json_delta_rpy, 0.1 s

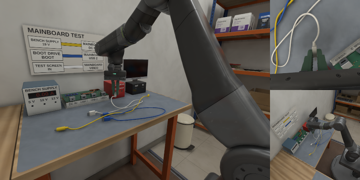R 646 -19 67, -1 0 -100, 61 79 0, 9. Base. Camera 68 310 263, 75 -61 -26, -62 -78 3

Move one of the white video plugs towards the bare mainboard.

{"arm": {"position": {"x": -0.9, "y": -3.0, "z": -5.9}, "rotation": {"roll": 0.0, "pitch": 0.0, "yaw": -3.9}, "grip": 0.00}}
